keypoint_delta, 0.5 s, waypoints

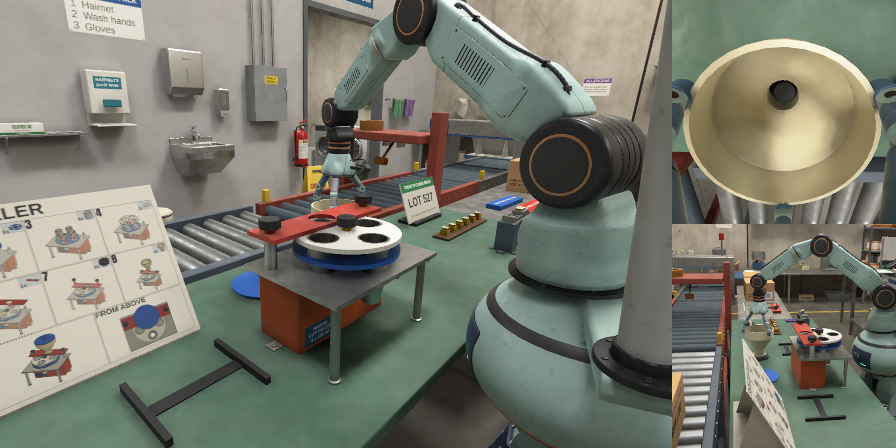R 11 273 1035, 0 100 0, -94 0 -34, 142, tips 0 -82 146, 70 39 147, -70 39 147. Base. Camera 426, 1 30 95, 100 -2 0

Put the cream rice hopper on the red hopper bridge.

R490424483490499496512499505t500513504i480489506m521490506
